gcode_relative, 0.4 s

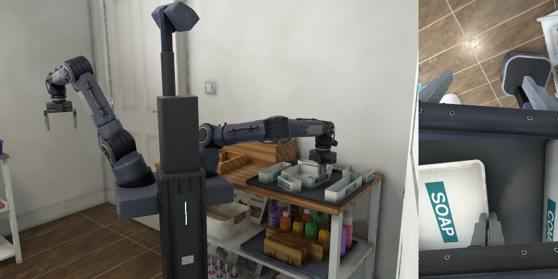R -116 -666 42, 1 0 -100, -91 -42 -1, 2. L 398 436 275, 0 0 -100, 0 -100 0, 110. Base. Camera -1397 293 552, 93 -31 -21, -32 -95 -2

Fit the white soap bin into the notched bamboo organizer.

T1 G91 G1 X0.2 Y0.1 Z49.0 A0.0 B0.0 C0.0 S0.5
T2 G91 G1 X-0.1 Y-0.3 Z0.2
